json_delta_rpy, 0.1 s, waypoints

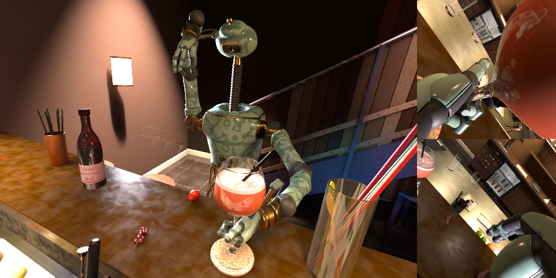R 310 -107 397, 0 0 -100, 100 0 0, 81, tips 13 -10 103, 18 89 104, 3 90 105. L 599 122 80, 28 -94 19, -88 -17 44, 0, tips 54 -81 66, 18 -36 54, 4 -36 47. Camera 934 243 388, -88 -36 -31, -39 92 5

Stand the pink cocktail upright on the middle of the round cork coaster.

{"right": {"position": {"x": 0.5, "y": 0.9, "z": -0.4}}, "left": {"position": {"x": 0.0, "y": -0.1, "z": -2.0}, "rotation": {"roll": -0.2, "pitch": 0.0, "yaw": 0.0}, "thumb": {"thumb_x": -0.8, "thumb_y": 0.1, "thumb_z": 0.1}, "index": {"index_x": 1.2, "index_y": -29.0, "index_z": 32.8}, "middle": {"middle_x": 0.0, "middle_y": -28.8, "middle_z": 44.5}}}
